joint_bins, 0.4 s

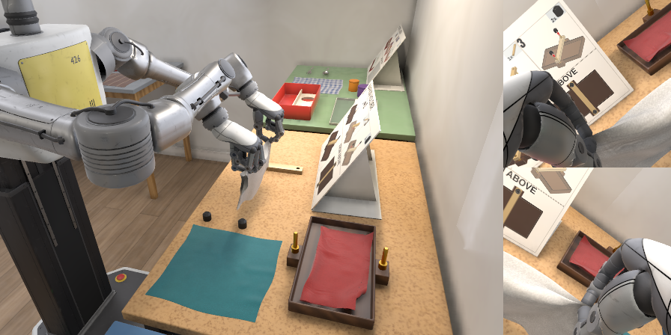R joints 82 29 -71 104 -132 93 -88, 561 55 162, 2 0 -100, 100 -4 2, 0, tips 18 43 122, 20 58 122, 7 49 67, -12 46 60. L joints 30 51 -32 135 34 -94 58, 568 247 159, 2 0 -100, -100 4 -2, 0, tips 19 -44 122, 19 -59 123, 7 -49 68, -11 -46 60. Torso joints 719. Base. Camera 809 -685 627, -26 82 -50, 96 29 -3

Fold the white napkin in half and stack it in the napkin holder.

121 167 134 134 131 105 100 0 128 128 128 128 128 128 128 128 128 128 128 128 165 97 101 104 113 113 143 0 128 128 128 128 128 128 128 128 128 128 128 128 131 128 128 128
